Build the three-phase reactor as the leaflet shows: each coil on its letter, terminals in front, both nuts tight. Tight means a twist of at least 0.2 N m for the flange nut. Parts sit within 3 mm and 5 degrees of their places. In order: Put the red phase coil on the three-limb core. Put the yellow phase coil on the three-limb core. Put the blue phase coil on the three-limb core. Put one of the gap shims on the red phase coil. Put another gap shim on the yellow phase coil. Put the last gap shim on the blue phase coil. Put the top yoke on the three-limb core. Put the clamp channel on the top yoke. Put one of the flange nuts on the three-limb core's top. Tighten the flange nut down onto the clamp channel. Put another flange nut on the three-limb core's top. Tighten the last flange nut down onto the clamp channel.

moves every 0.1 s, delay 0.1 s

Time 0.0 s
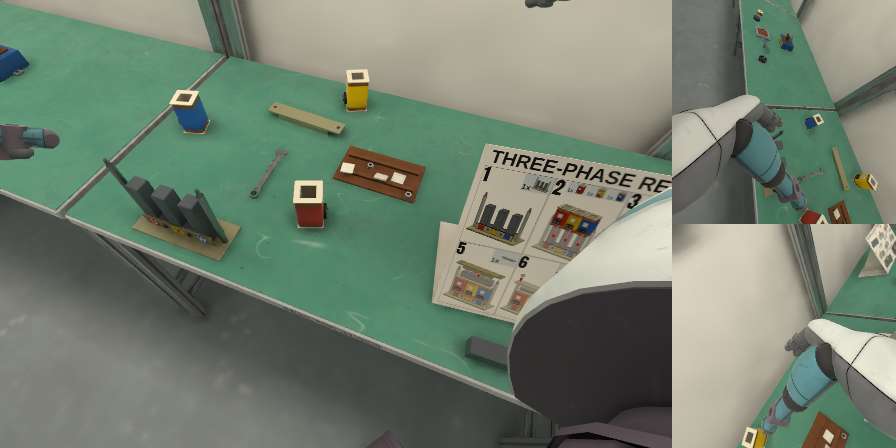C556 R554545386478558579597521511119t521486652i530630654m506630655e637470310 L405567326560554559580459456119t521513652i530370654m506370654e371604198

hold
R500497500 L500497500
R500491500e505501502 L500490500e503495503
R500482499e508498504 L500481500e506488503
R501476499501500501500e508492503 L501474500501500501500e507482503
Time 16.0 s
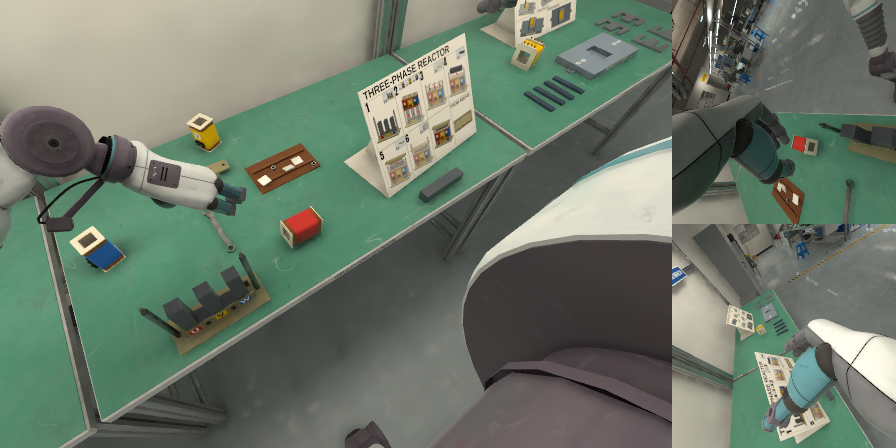C556 R542554400476560577596524511115t522490653i530625655m506626654e631487329 L443619341504590542401499510029t521467653i530417655m506416654e353567231

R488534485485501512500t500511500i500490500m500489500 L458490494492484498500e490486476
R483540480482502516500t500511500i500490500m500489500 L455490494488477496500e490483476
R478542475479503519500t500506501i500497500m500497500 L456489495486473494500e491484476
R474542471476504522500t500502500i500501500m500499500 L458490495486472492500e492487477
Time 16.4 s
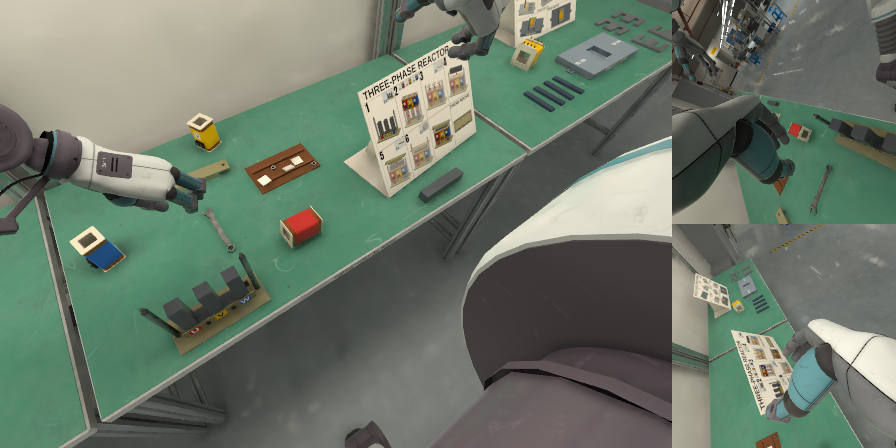C556 R537569393466570563590543501089t522503653i530612655m506613654e634499333 L425615338498595531401503486029t521467653i530417655m506416654e349562221

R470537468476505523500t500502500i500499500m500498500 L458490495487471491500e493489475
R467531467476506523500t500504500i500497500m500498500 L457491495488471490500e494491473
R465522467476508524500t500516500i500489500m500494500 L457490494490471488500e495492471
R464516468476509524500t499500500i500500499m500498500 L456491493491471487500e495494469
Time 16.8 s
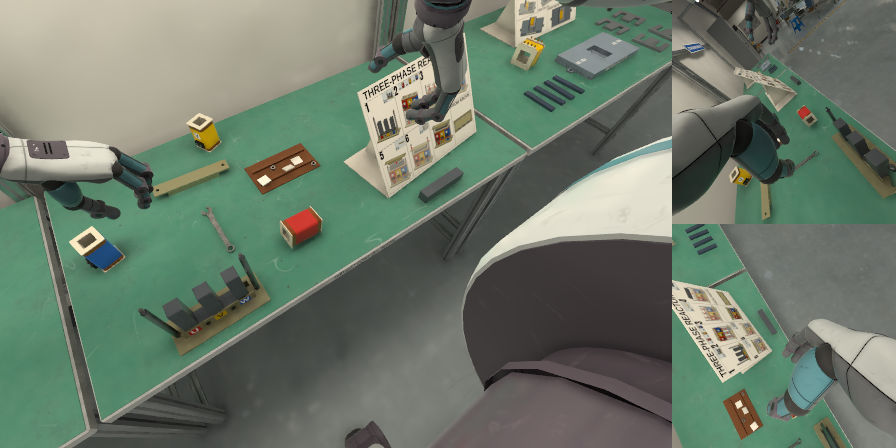C556 R523586379447574541571566475082t522507653i530610655m506610654e638519335 L407610335503599512417509445029t521467653i530417655m506416654e346557210

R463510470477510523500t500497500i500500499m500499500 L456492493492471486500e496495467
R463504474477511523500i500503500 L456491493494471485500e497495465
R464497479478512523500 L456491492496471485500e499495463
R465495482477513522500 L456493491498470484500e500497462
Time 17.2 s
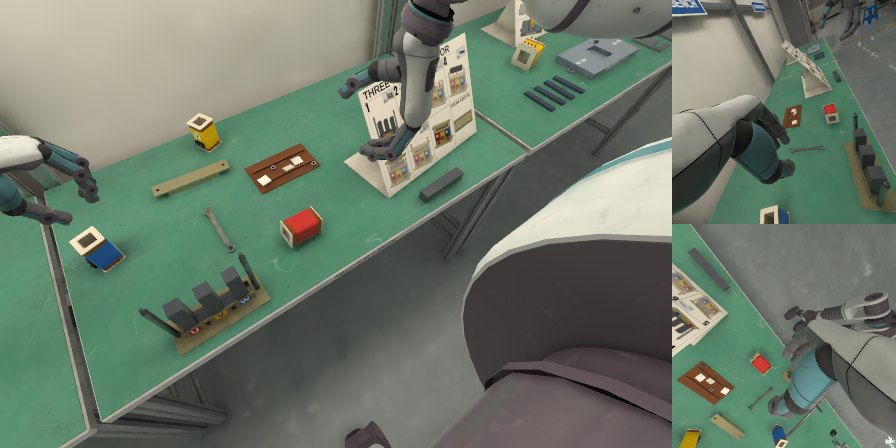C556 R507590365428564527540570442078t521509654i530608654m506608654e640533336 L389606332522598505452515414029t521467653i530417655m506416654e345554196

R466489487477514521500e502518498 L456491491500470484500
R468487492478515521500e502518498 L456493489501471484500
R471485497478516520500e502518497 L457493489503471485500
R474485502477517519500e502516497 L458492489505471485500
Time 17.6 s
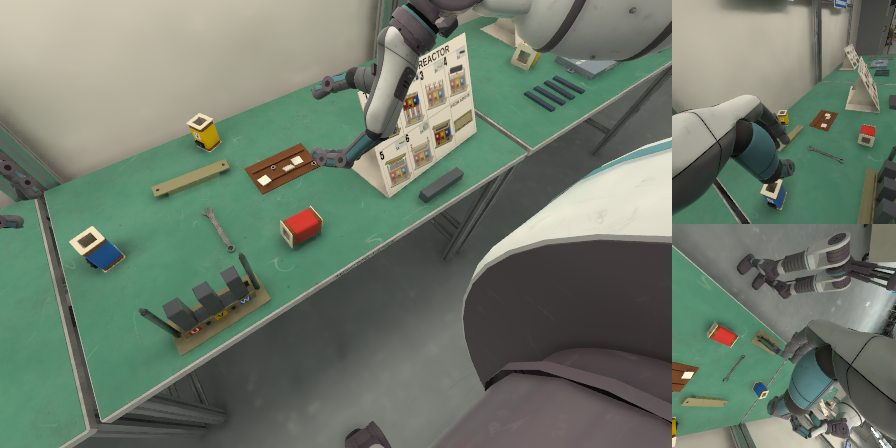C556 R492585358417549525505552415079t522508654i530608655m506608654e640540335 L371602328541590517499519402030t521467653i530417655m506416654e346552179

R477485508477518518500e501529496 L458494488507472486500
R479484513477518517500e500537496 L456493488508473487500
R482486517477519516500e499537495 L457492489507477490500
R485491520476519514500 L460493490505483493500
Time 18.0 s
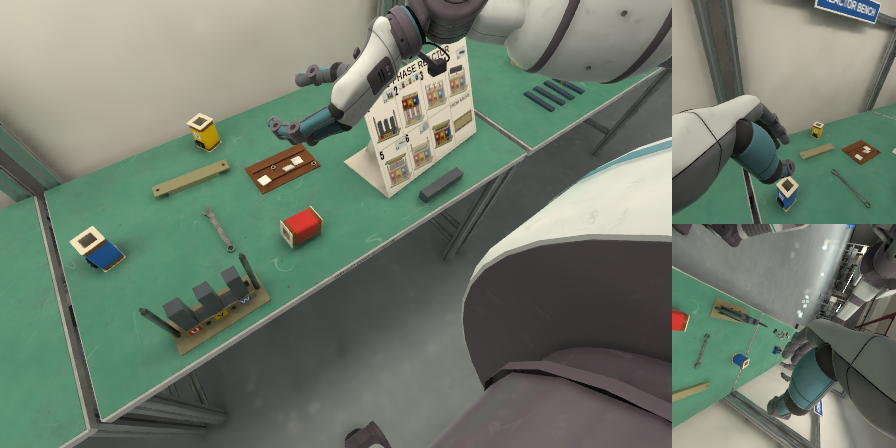C556 R482577361414538534471517406079t522508654i530608655m506608654e641548334 L352598324547577543543523413030t521467653i530417655m506416654e349550164

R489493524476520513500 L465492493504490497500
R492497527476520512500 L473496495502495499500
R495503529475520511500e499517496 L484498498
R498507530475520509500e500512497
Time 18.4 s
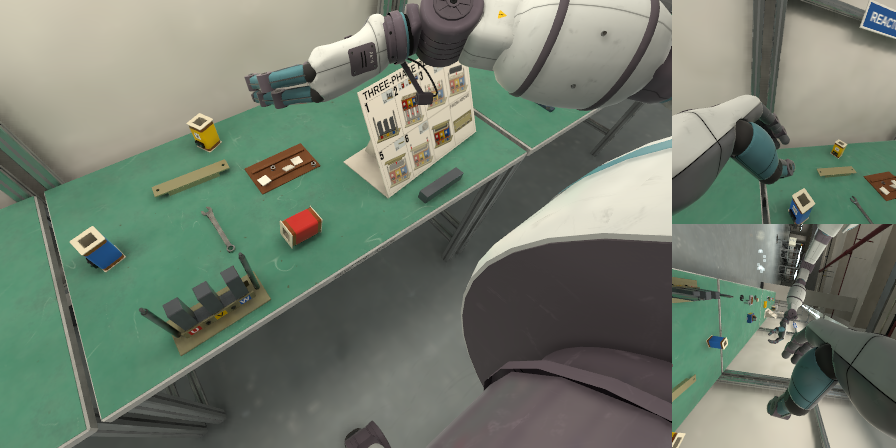C556 R477575372419538545445476420079t522508654i530608655m506608654e640560333 L337595321544571556559524423030t521467653i530417655m506416654e350549159

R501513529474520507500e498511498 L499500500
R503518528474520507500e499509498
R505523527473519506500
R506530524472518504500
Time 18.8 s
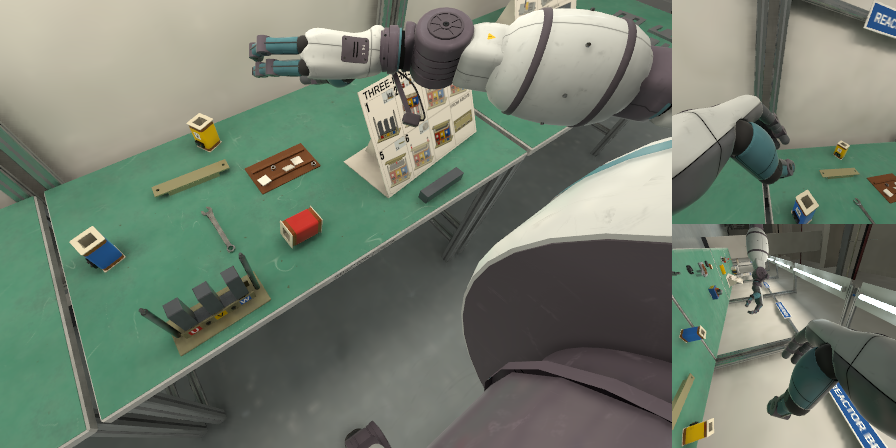C556 R477580385428549550431444455079t522508654i530608655m506608654e640563332 L335595321543571556560524423030t521467653i530417655m506416654e350549159

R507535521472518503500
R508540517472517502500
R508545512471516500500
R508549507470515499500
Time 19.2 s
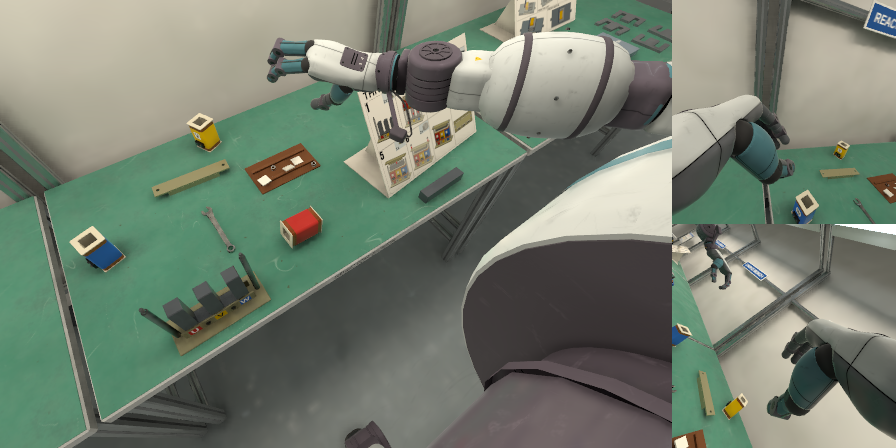C556 R480595394438566542428431502079t522508654i530608655m506608654e639563333 L335595321543571556560524423030t521467653i530417655m506416654e350549159

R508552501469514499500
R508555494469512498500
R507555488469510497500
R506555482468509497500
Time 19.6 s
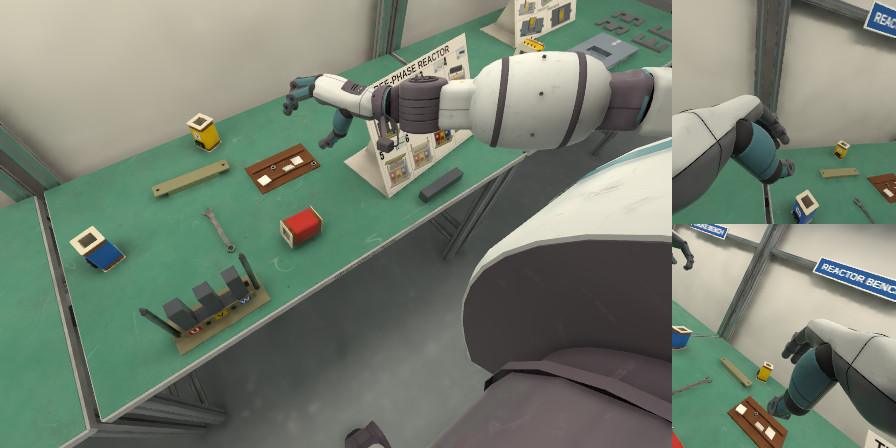C556 R484619394446582518431444547079t522508654i530608655m506608654e636561337 L335595321543571556560524423030t521467653i530417655m506416654e350549159

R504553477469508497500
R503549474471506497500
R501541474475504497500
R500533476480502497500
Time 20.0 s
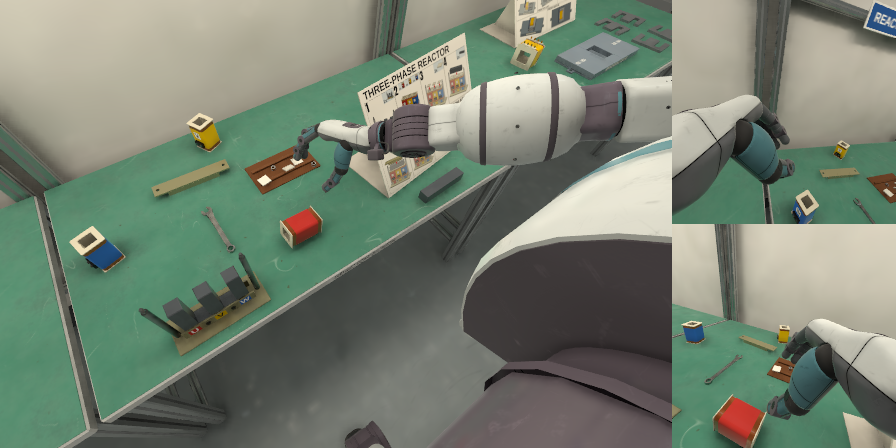C556 R486642383450585485437476573079t522508654i530608655m506608654e632563340 L335595321543571556560524423030t521467653i530417655m506416654e350549159

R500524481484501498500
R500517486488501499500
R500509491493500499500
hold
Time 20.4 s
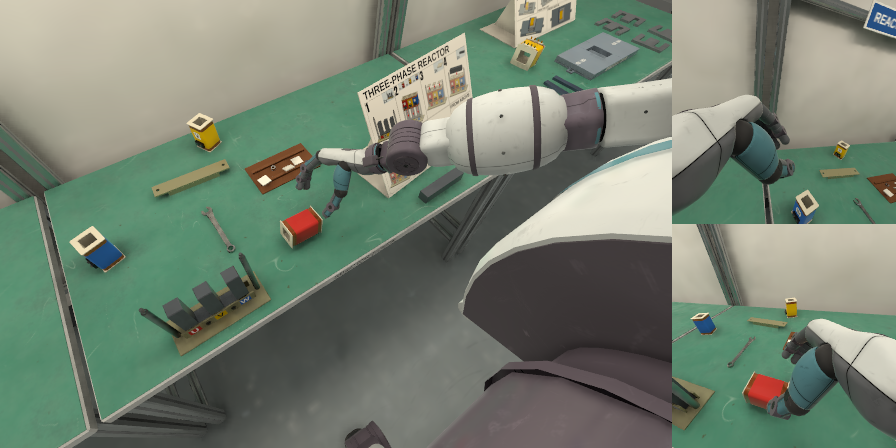C556 R486653374451580465438497579079t522508654i530608655m506608654e629565343 L335595321543571556560524423030t521467653i530417655m506416654e350549159

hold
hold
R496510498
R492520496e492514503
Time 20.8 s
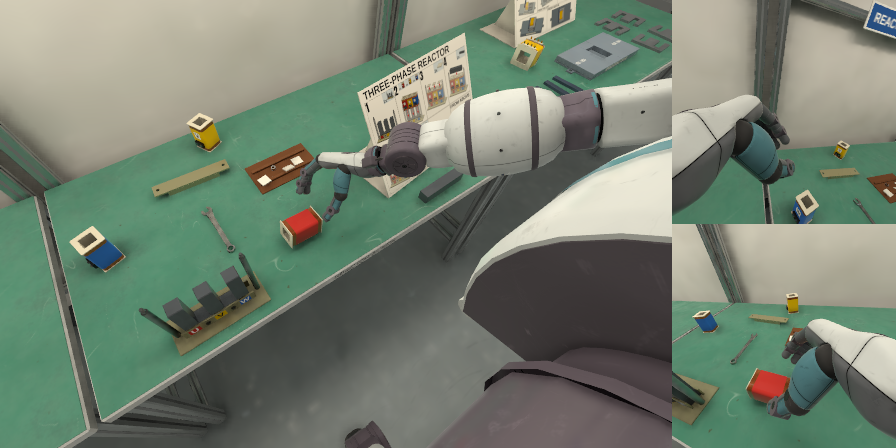C556 R486654373452580463438499578079t522508654i530608655m506608654e628565344 L335595321543571556560524423030t521467653i530417655m506416654e350549159

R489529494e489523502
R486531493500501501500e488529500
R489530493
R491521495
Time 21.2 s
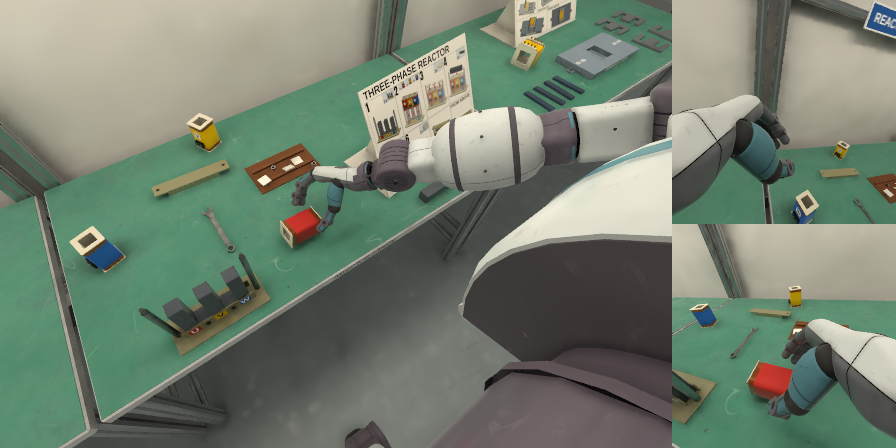C556 R481665370451579463438499579079t522508654i530608655m506608654e624574344 L335595321543571556560524423030t521467653i530417655m506416654e350549159

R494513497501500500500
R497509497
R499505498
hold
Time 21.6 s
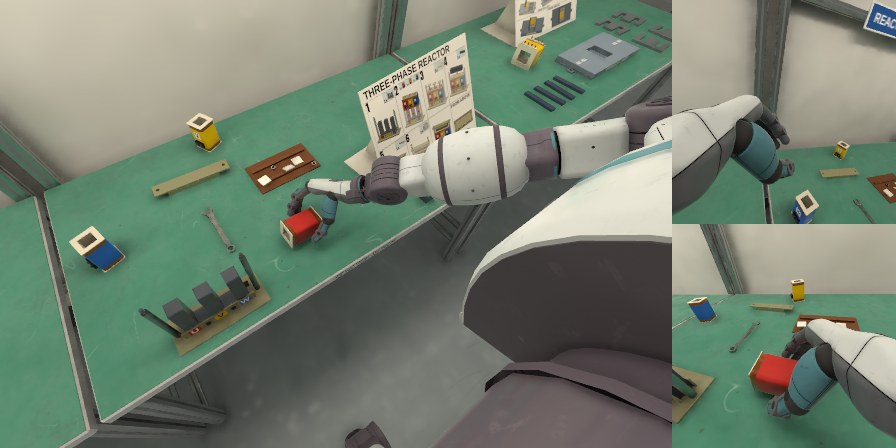C556 R479672368451579463438498579079t522508654i530608655m506608654e621580343 L335594321543571556560524423030t521467653i530417655m506416654e350549159

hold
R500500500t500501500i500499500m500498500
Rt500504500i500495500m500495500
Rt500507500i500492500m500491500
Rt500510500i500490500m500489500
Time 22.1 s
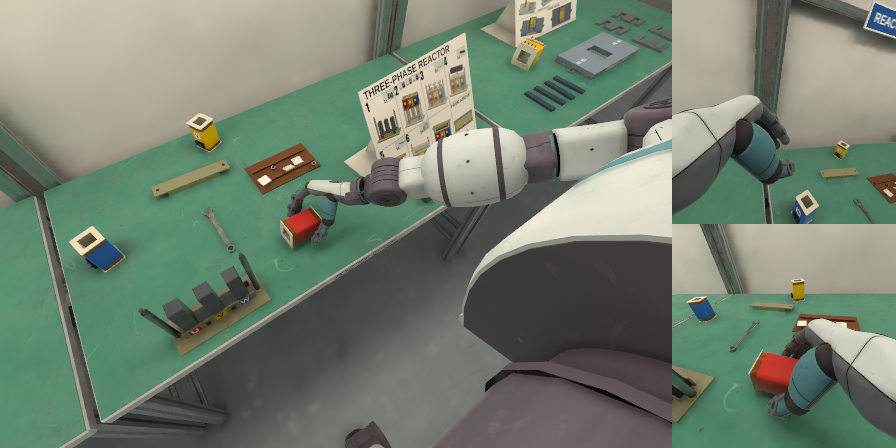C556 R479672368451579464438498579075t522510654i530605655m506605654e621581343 L335594321543571556560524423030t521467653i530417655m506416654e350549159

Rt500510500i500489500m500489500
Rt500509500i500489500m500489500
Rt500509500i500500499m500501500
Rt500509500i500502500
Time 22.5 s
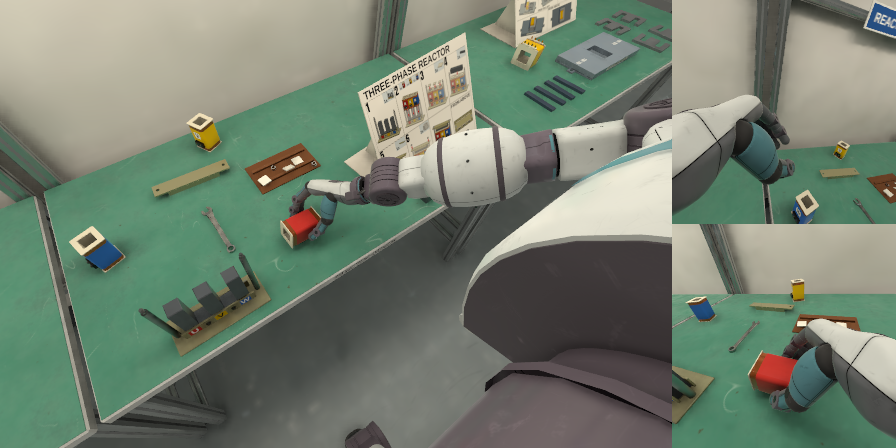C556 R479672368451579464438498579054t522520654i530595655m506594655e621581343 L335594321543571556560524423030t521467653i530417655m506416654e350549158

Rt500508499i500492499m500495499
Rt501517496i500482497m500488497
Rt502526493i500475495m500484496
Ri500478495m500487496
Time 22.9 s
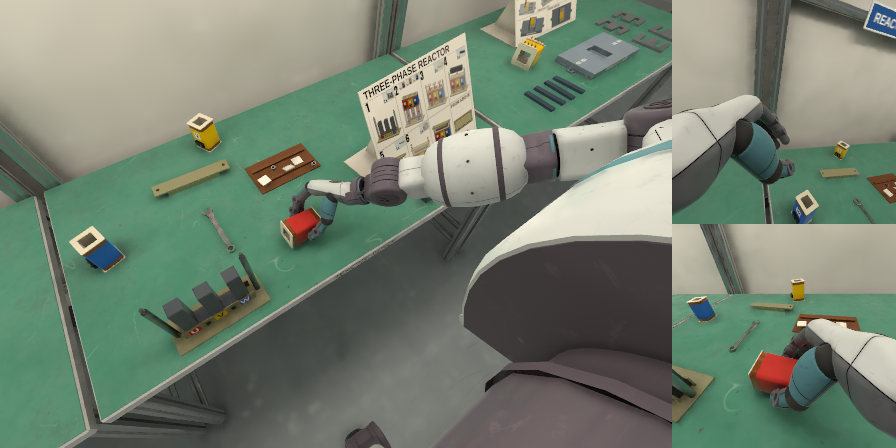C556 R478673368451579464438498579051t522523653i530595654m506595655e621581343 L335594321543571556560524423030t521467653i530417655m506416654e350549159

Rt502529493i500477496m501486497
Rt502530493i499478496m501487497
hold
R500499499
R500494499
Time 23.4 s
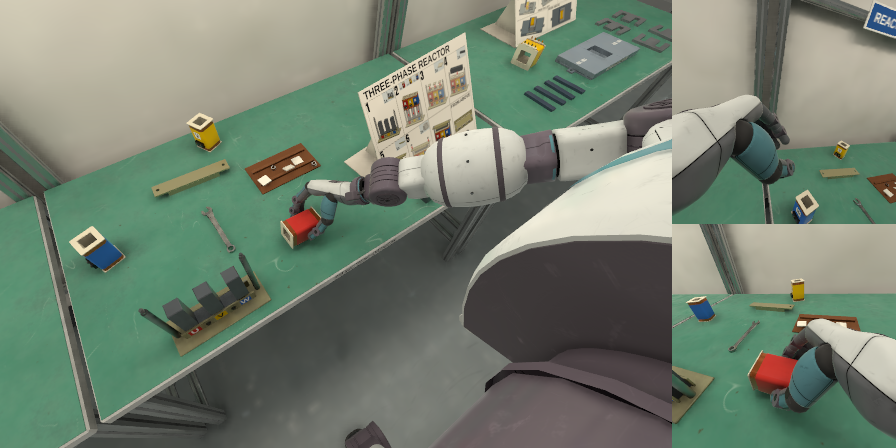C556 R478673368451579464439498579051t522522653i530593655m506593655e621581343 L335594321543571556560524423030t521467653i530417655m506416654e350549158

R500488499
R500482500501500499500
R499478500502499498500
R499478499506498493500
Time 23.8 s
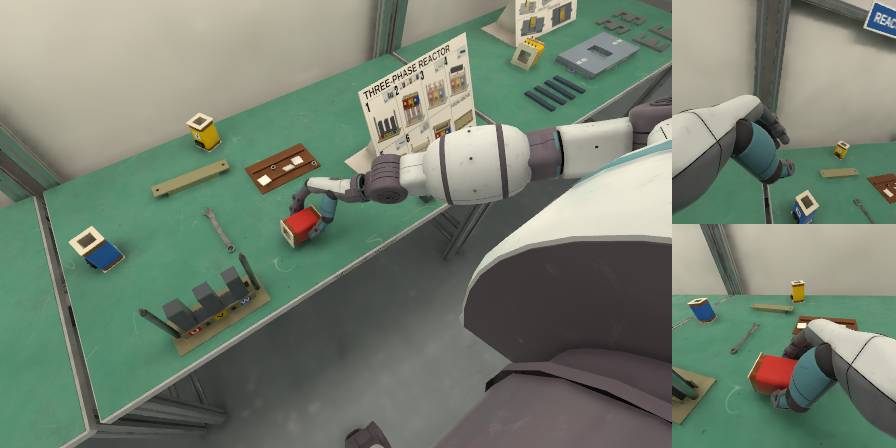C556 R479669368452580464439498579051t520522653i529593655m506593654e622579342 L335594321543571556560524423030t521467653i530417655m506416654e350549158

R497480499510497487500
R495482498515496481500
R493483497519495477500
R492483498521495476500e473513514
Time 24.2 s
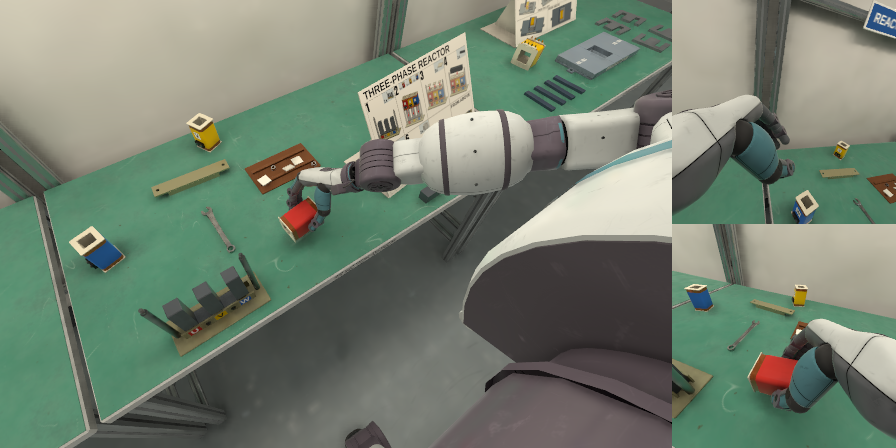C556 R478662368469592475435499576051t520522653i529592655m506593654e621578344 L335594321543571556560524423030t521467653i530417655m506416654e350549158

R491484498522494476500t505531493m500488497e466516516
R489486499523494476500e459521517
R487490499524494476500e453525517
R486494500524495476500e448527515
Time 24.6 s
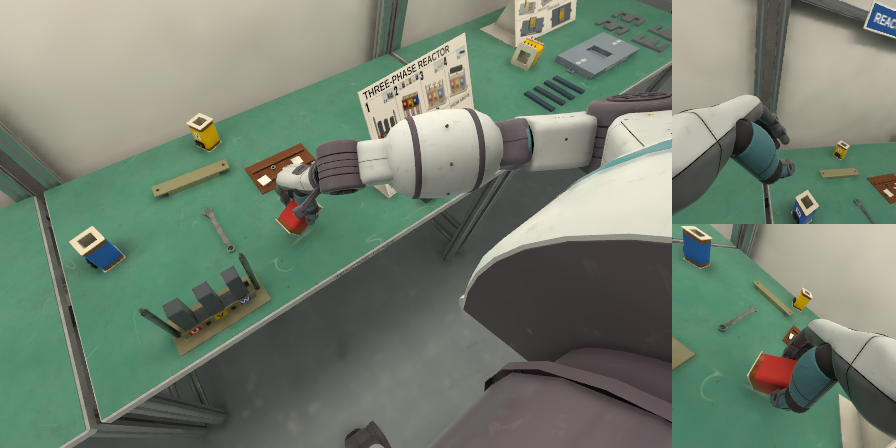C556 R476657369504600507429498570051t523521653i529593655m506592654e608586350 L335594321543571556560524423030t521467653i530417655m506416654e350549159

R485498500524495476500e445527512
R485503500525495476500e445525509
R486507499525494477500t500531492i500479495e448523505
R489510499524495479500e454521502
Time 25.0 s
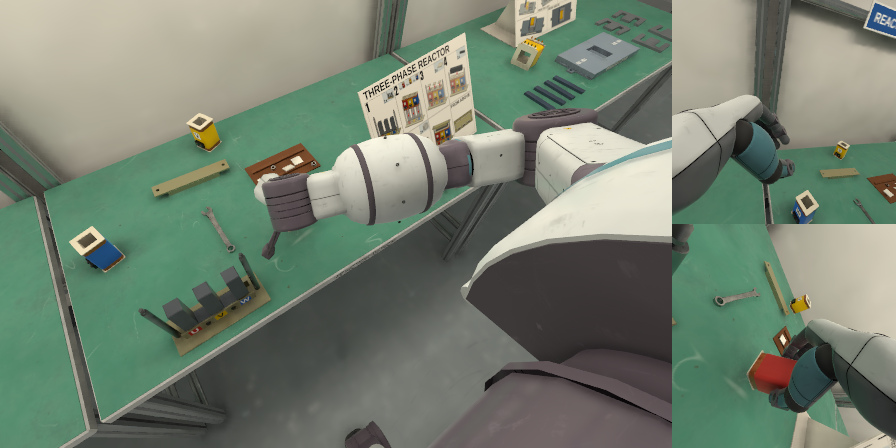C556 R472657370534584542424499565050t524521654i529593655m506592654e586597355 L335595321543571556560524423030t521467653i530417655m506416654e350549159

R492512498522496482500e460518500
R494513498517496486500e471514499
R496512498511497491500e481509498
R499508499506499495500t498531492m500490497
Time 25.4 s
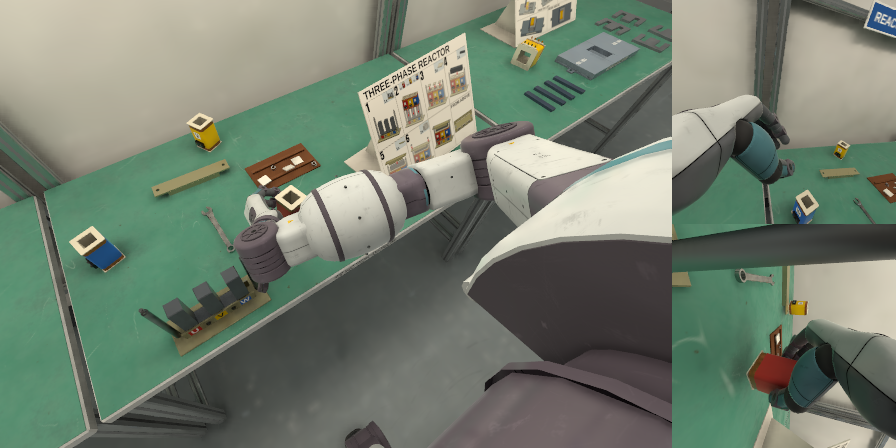C556 R469661371549556567420499559050t525521653i530593655m506592655e570604355 L335595321543571556560524423030t521467653i530417655m506416654e350549158

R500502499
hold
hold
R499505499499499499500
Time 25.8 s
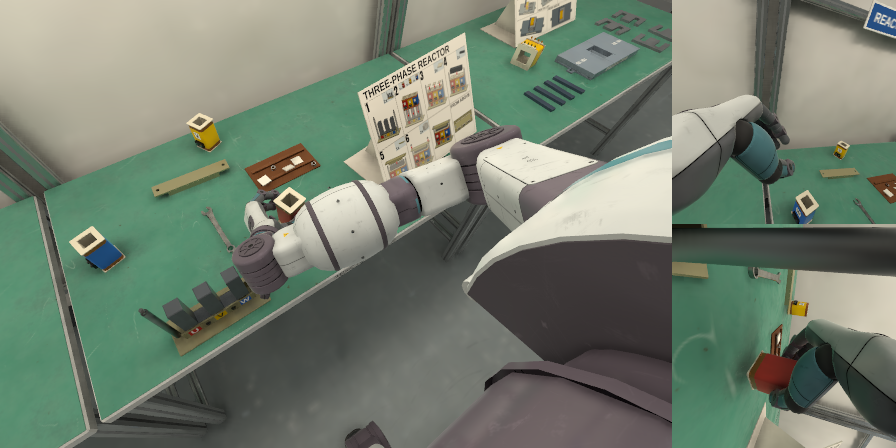C556 R469664372551550570419500559050t524521653i530592655m506592655e567606354 L335595321543571556560524423030t521467653i530417655m506416654e350549159

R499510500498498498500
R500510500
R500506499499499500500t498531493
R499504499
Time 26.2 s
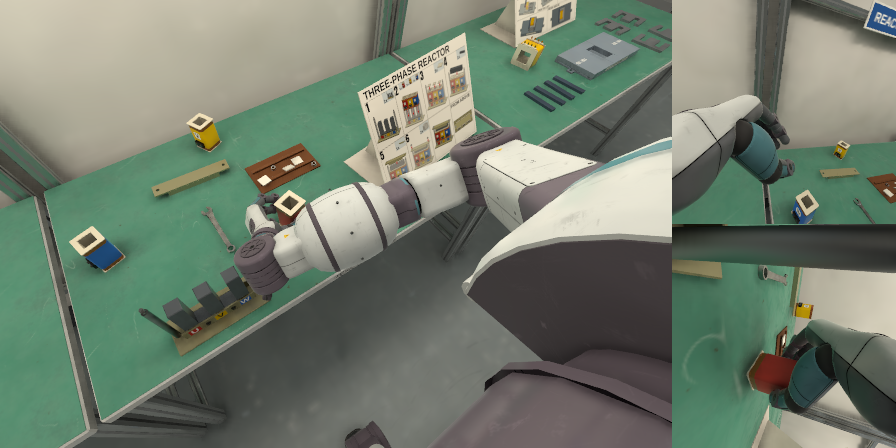C556 R469667372550551570418502557050t524521653i530592655m506592655e567607353 L335595321543571556560524423030t521467653i530417655m506416654e350549159

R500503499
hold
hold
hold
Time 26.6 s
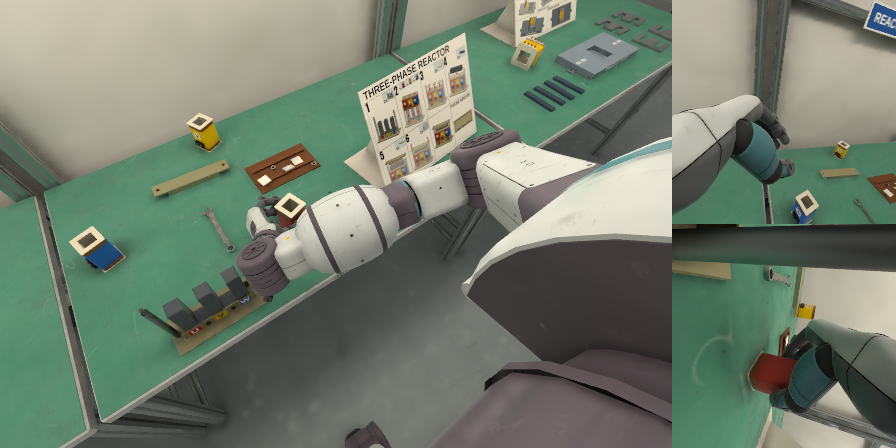C556 R469669372550551570418502557051t523521653i530592655m506592655e567607353 L335595321543571556560524423030t521467653i530417655m506416654e350549159

R500500500t498524495i500485497m501492498
Rt499508499i500495499m500497499
Rt501500500i500501500m499500500
Rt501499500m499500500
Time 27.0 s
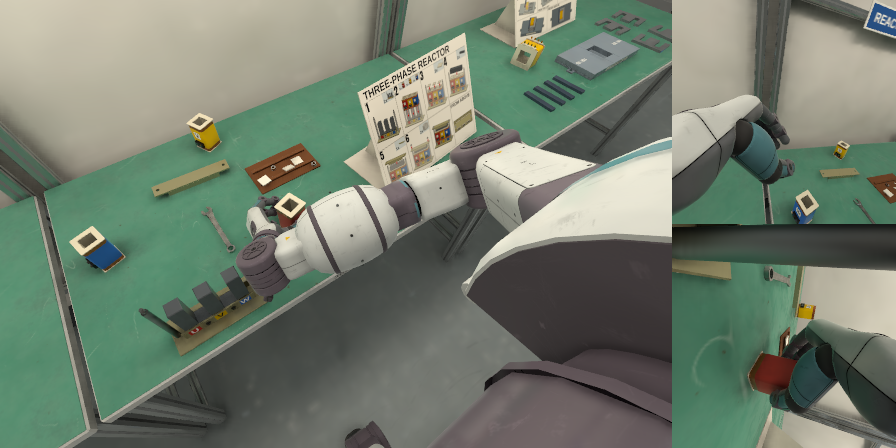C556 R469670372550551570418502557052t523520653i530593655m506593655e567607353 L335595321543571556560524423030t521467653i530417655m506416654e350549159

Rm500501500
Rt500499500i500501500
Rt500498500i500503500m500503500
Rt499494500i500507500m500507500
Rt498493500i500509500m500510500
Rt498495500i500506500m500507500
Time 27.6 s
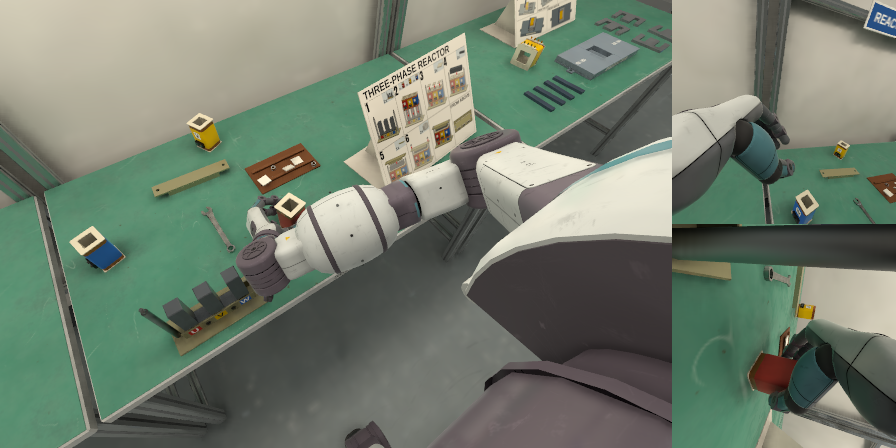C556 R469669372550551570418502557060t523517653i530597655m505597655e567607353 L335595321543571556560524423030t521467653i530417655m506416654e350549159

hold
Rt499500500
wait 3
R500494500 L509502503t500502500i500498500m500499500
R500488500 L520505507t500505500i500495500m500496500
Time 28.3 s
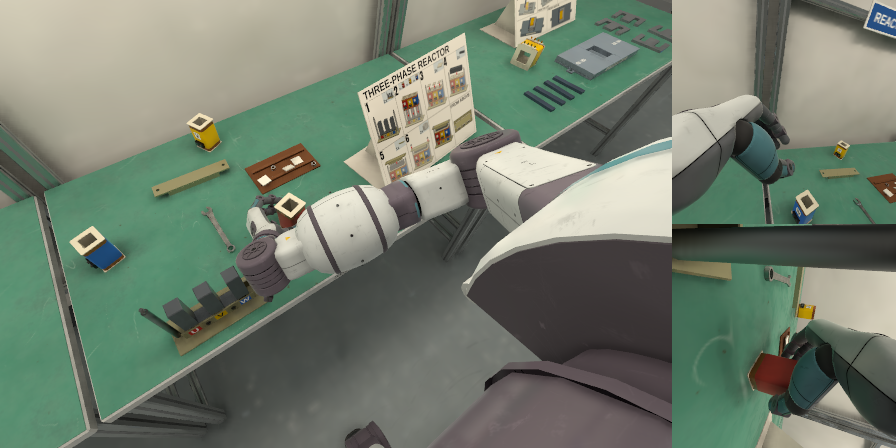C556 R469669372550551570418502557071t521512653i530603655m505604655e567607353 L335595321543571556560524423030t521467653i530417655m506416654e350549159

R500483501e500492506 L534508511498502502500t500509500i500492500m500492500
R500479502e501490507 L545511515497505503500t500511500i500490500m500490500
R500472506497500503500e508486507 L553512519495508506500t500512500i500489500m500489500
R500466511493501507500e516482508 L557514521493511509500t500512500i500489500m500489500
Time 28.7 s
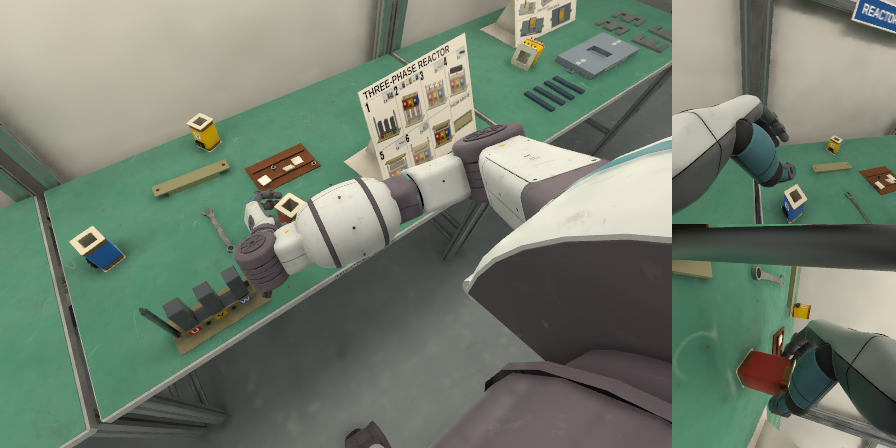C556 R469662372550551570418502557071t521512653i530603655m505604655e568604355 L349598325543573553557523421045t521475653i530409655m506409654e349548162

R501462517489502513500e526476508 L559513522491514512500t500511500i500489500m500489500
R502462521485502518500e536472507 L560515522491516514500t500511500i500489500m500489500
R503461524482502522500e543468504 L560513522492517516500
R504463525480502524500e547467501 L560515521492517516500
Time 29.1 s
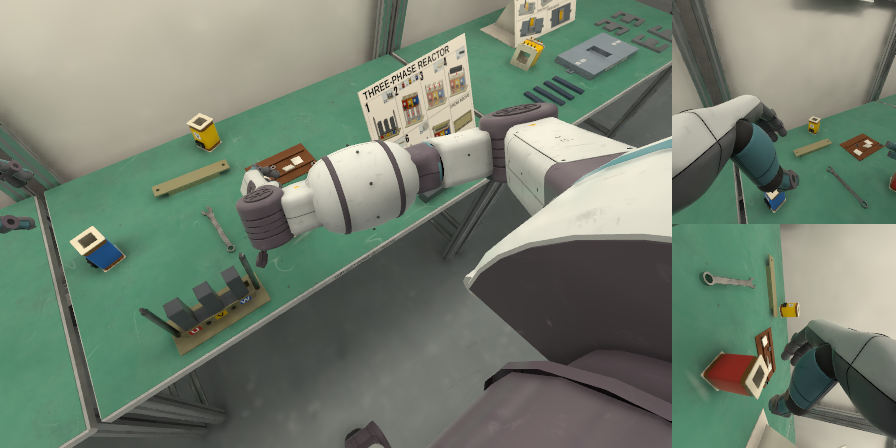C556 R468648378540569560419497558071t521512653i530603655m505604655e578595359 L373605334538585535536521409072t521488653i530396655m506396654e346550177

R504463526480502525500e547466498 L561514521493516516500e498500554
R504465527480502525500e546466494 L561516521494516516500e501500557
R504465529480502526500 L561515521495517517500e505501560
R505466529480502526500 L561516520496517518500e508502562
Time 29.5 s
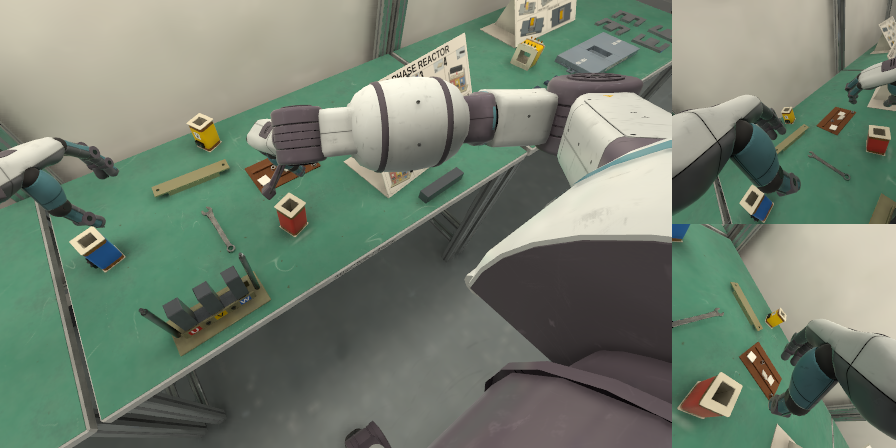C556 R468633387513593535423487563071t521512653i530603655m505604655e597581358 L399612343522596518508517402080t521492653i530392655m506392654e345551200

R505468529480502526500 L561518519498516518500e512503563
R505468530481502526500 L561516519499516517500e516502563
R505468531481502527500 L560517519500517517500e521502563
R505471530481502527500 L560519518501517517500e525505563
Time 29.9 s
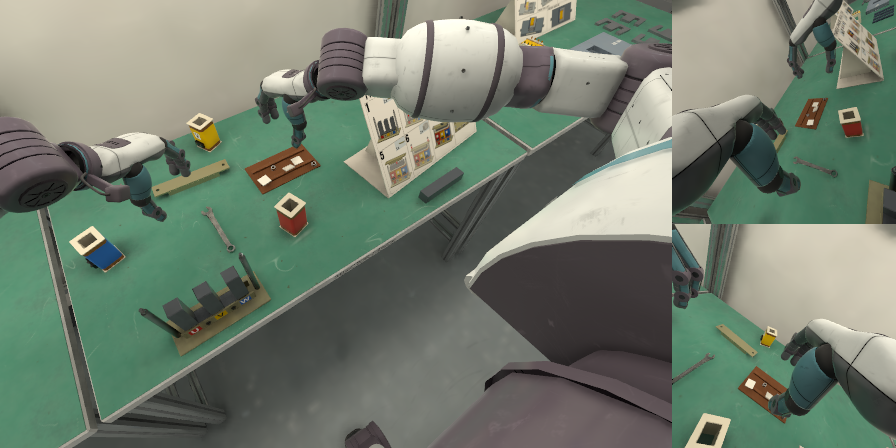C556 R468618398478597506431480570071t521512653i530603655m505604655e612569355 L424620351499599511480511403080t521492653i530392655m506392654e350552228

R505472530482502526500 L559519517502516517500e528506561
R504474529483502524500e509497495 L558520516503515517500e532506558
R503473529487502520500e502506496 L557520517504514515500e535508554
R502475527491502515500 L556521516504513512500e538511550
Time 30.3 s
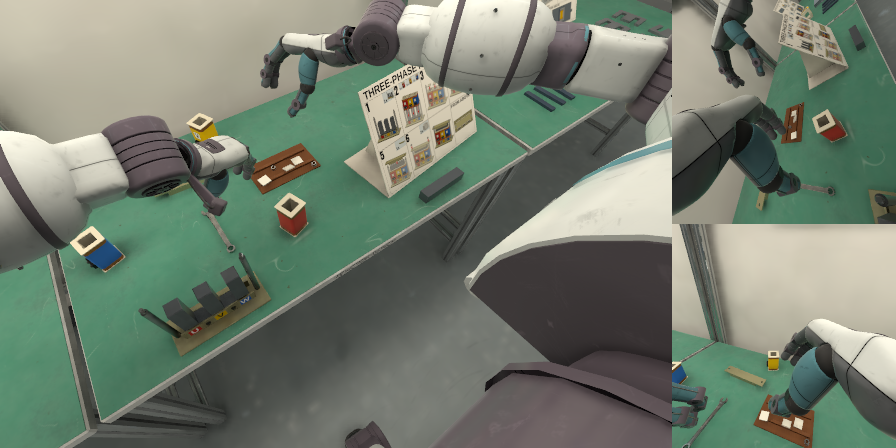C556 R468605409445581482441477577071t521512653i530603655m505604655e618564352 L449628359477596516455504411080t521492653i530392655m506392654e361554254

R501481521494501509500 L552523515503510509500e537516543
R500484515497501504500 L546523514503506506500e535518536
R500490508 L534521510502503503500
R500497503 L520517505501502501500
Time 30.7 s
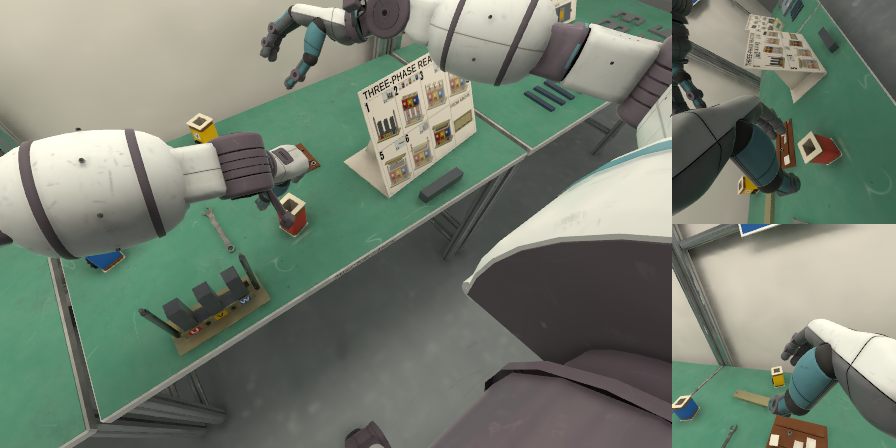C556 R468595418433570476446476581071t521512653i530603655m505604655e617566352 L471638367466591524442500418080t521492653i530392655m506392654e377560274

L508510502
hold
L500500500
hold
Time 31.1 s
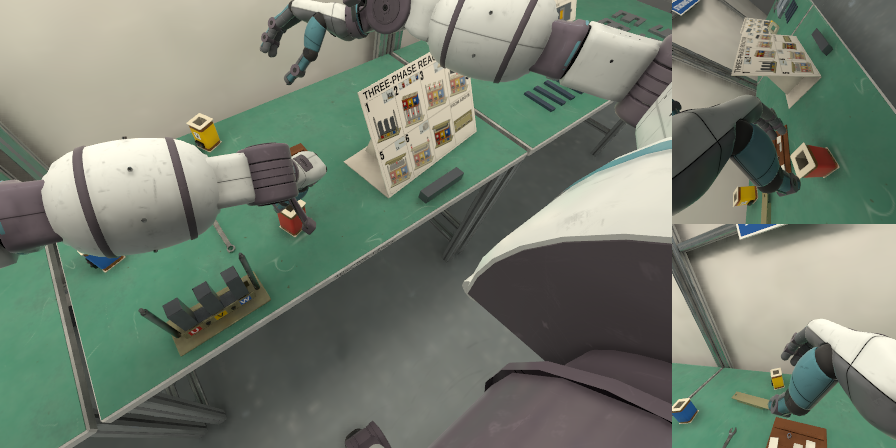C556 R468594419433570476446476581071t521512653i530603655m505604655e617566352 L476642369465590526441500419080t521492653i530392655m506391654e382564278

hold
hold
L498510501
L495522503
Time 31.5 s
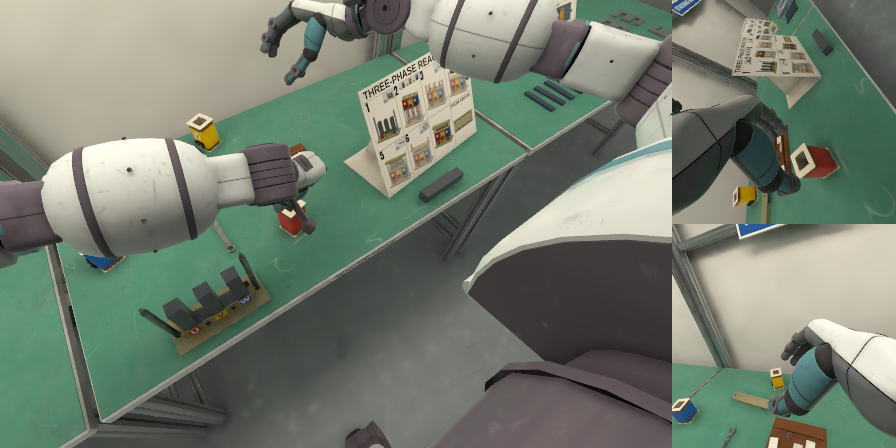C556 R468594419433570476446476581071t521512653i530603655m505604655e617566352 L476642369465590526441500419080t521492653i530392655m506391654e382564278

L493533505e503518496
L492537506e504519496
L493533505e504518496
L495524504e503514497
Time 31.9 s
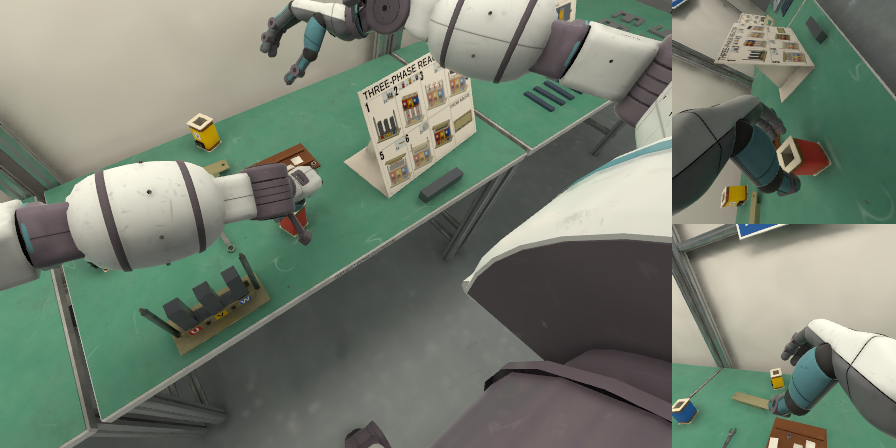C556 R468594420433570476446476581071t521512653i530603655m505604655e617566352 L474657371465590525441500419080t521492653i530392655m506391654e383571277

L496515503
L497510501
L499506500
hold
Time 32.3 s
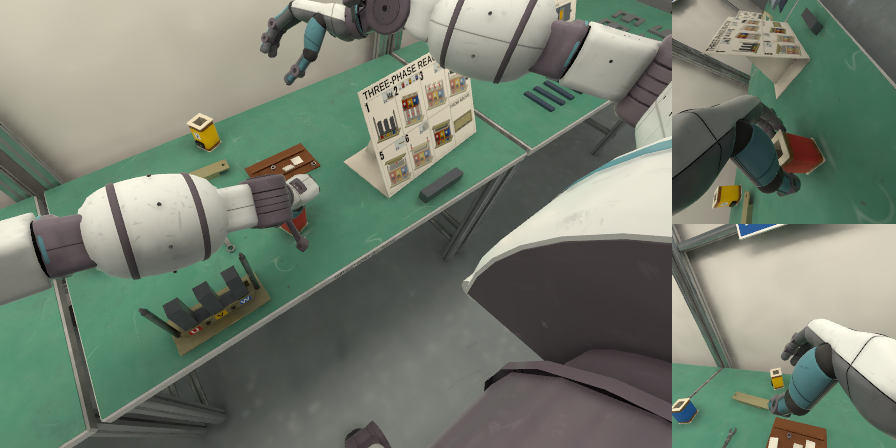C556 R468594420433570476446476581071t521512653i530603655m505604655e617566352 L472663372466590526441500419080t521492653i530392655m506391654e384576276

hold
Lt500496500i500501500m500502500
Lt500493500i500504500m500505500
Lt500490500i500508500m500509500
Lt500489500i500510500m500510500
Lt500489500i500511500m500511500
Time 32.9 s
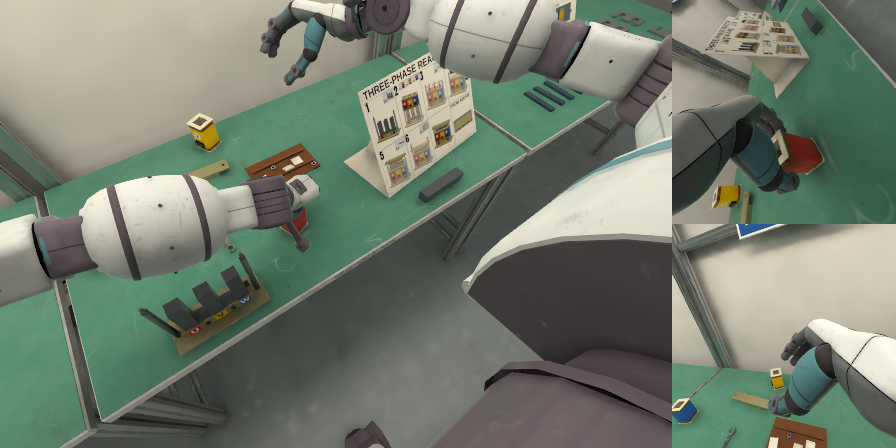C556 R468594420433570476446476581071t521512653i530603655m505604655e617566352 L472663372466590526441500419070t521487653i530395655m506396654e384576276

Lt500490500i500511500m500511500
Lt500491500i500511500m500507500
L499500500t500498499i500503499m500501499
Lt501486497i500509498m500504498
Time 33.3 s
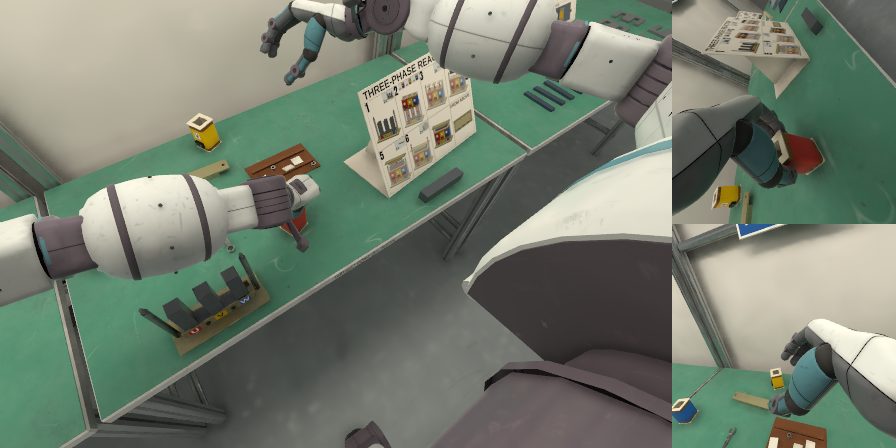C556 R468594420433570476446476581071t521512653i530603655m505604655e617566352 L472663372466590526441501419053t521479654i530405655m506405655e384576276

Lt502474494i500516496m500508497
Lt502472494i500519496m500510498
Lt502471494i499521496m500512498
hold
Lm500512497
Lt502471493i500521496
L499499500
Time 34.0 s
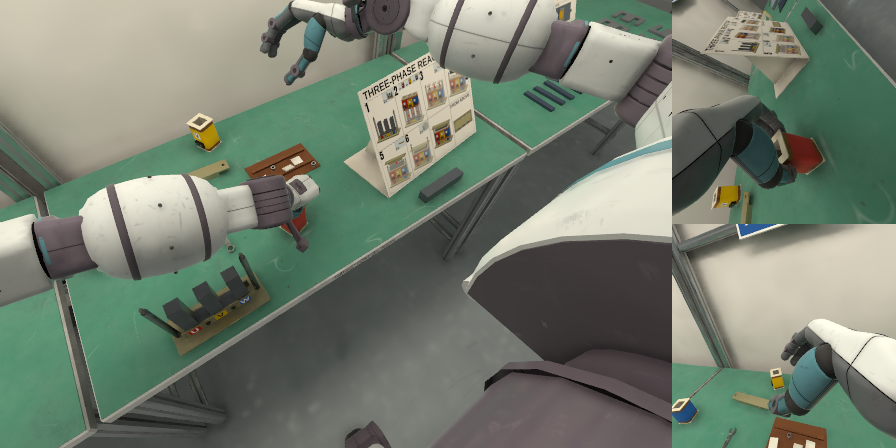C556 R468594420433570476446476581071t521512653i530603655m505604655e617566352 L472663372466590526441500419051t521477653i530405655m506405654e384576276

L499495500
L500490500
L500482500
L501474499500501500500e494481502
L500462497500505500500e489471501
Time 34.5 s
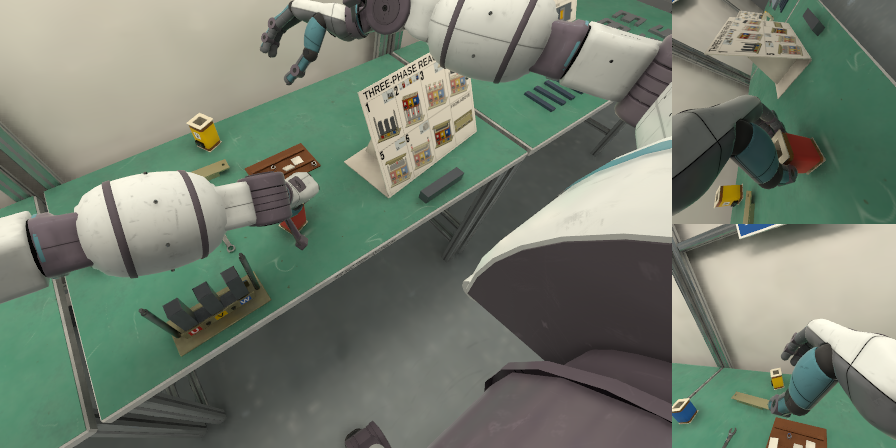C556 R468594419433570476446476581071t521512653i530603655m505604655e617566352 L472660372465590526441500419051t522477653i530406655m506405654e384574275

L499453495500510500500e484461498
L495449492500516500500e479449494
L491448488500522499500e477437490
L488451484500525499500
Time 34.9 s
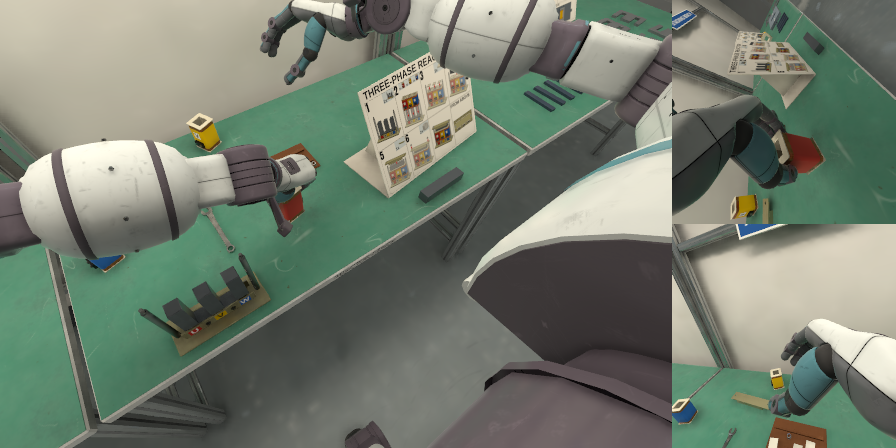C556 R468594419433570476446476581071t521512653i530603655m505604655e617566352 L471643370469590531430500429051t522477653i530406655m506406654e377559274

L485455481499526500500e480437481
L485465482499523500500e485446482
L487474484499518499500e493449487
L488481485499514499500e499448491
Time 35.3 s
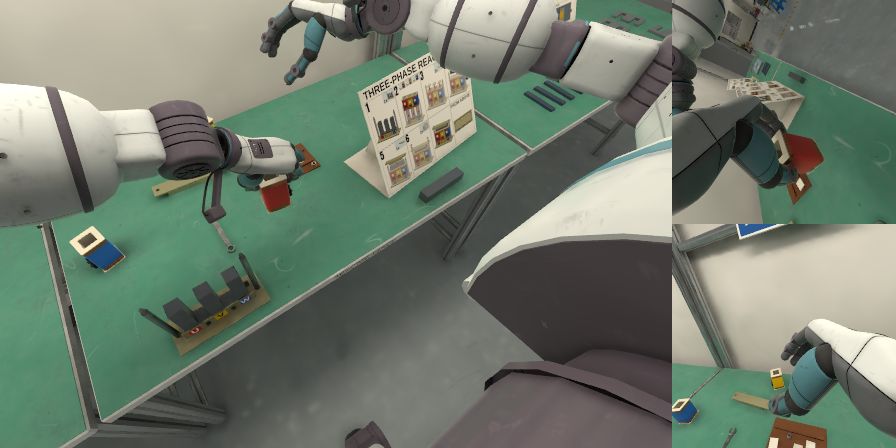C556 R468594419433570476446476581071t521512653i530603655m505604655e617566352 L466625363481590540409499459051t522477653i530406655m506406654e368533266

L487480486500513500500e500454490
L486483484499513500500e492479483
L485486481499514500500e481512474
L483489479500515500500e475535468
